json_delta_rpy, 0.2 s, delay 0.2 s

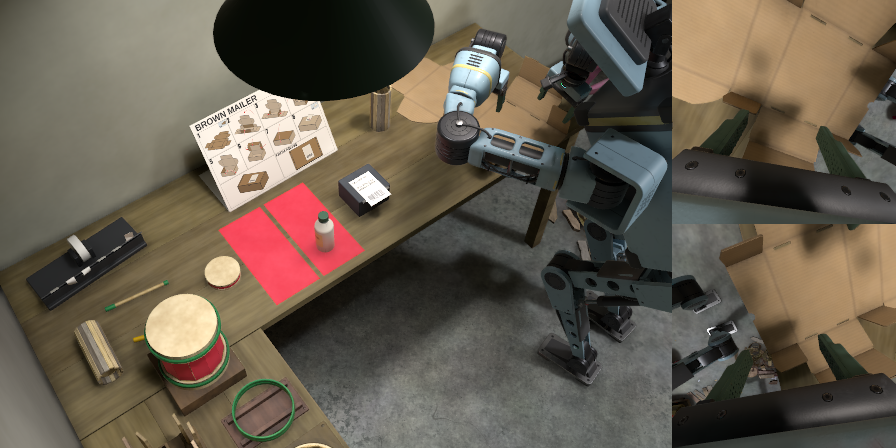R 367 -47 139, 18 -1 -98, 97 -14 18, 85. L 525 64 141, 1 -11 -99, -98 -19 1, 88. Base. Camera -199 1354 1531, 42 -41 -81, -73 -69 -3

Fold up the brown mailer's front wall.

{"right": {"position": {"x": -0.8, "y": 1.4, "z": -39.0}, "rotation": {"roll": 0.1, "pitch": 0.0, "yaw": 1.5}}, "left": {"position": {"x": 9.4, "y": -15.3, "z": -27.0}, "rotation": {"roll": -0.2, "pitch": -0.4, "yaw": -2.2}}}
